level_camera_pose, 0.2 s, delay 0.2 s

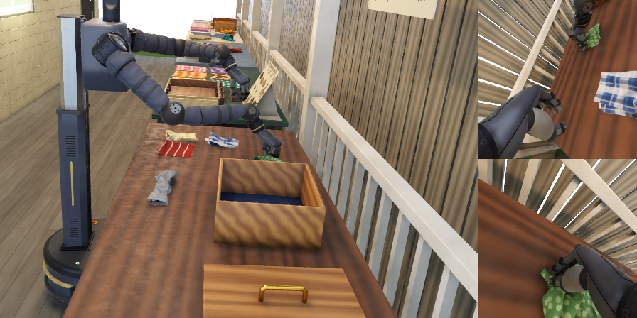R 179 670 1920, -2 100 0, 98 2 -19, 0, tips 14 39 126, 23 50 126, 5 50 126, -10 42 56, -22 42 51. L 40 499 2284, 8 99 14, -80 -2 60, 21, tips 15 -29 124, 24 -65 126, 6 -65 125, -10 -40 66, -21 -39 59. Base. Camera 686, 3 33 94, 100 -8 0
R545668730498600500598502481000t500500500i500500500m500500500r500500500l500500500 L510625821508599514420498560021t500500500i500500500m500500500r500500500l500500500 B500500500

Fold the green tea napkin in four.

R544667730498600502598502481000t503523492i498490496m500490495r500501500 L510625821508599513419499559021t500501500m500499500r500500499l501500499
